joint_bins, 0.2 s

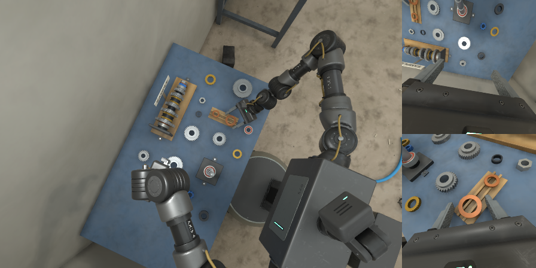R joints 69 71 -123 126 6 -17 -120, 410 -266 28, 49 58 -64, 76 -65 0, 72. L joints 135 0 -127 70 -74 54 153, 571 95 404, 0 0 -100, 0 100 0, 110. Torso joints 712. Camera 467 -16 1231, 5 -10 -99, -91 -41 0

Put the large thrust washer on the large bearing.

127 128 128 128 129 128 128 93 128 128 128 128 128 128 128 255 128
